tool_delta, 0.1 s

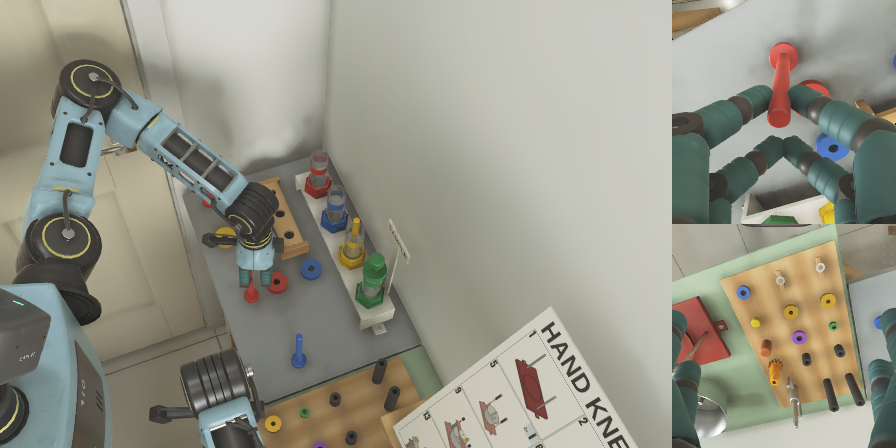R -98 1026 270, 0 100 0, -8 0 100, 112, tips 19 -66 131, 19 66 131, -19 66 131, -19 -66 131. L -84 1198 616, 0 100 0, 4 0 100, 6, tips 19 9 131, 19 -14 131, -19 -6 130, -19 5 130. Base. Camera 1308, 4 85 52, 100 -5 0

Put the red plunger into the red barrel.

R500500500i500500500m500500500 L499501487500500500494t500492496i500514494m500511495r500489495 B500500500
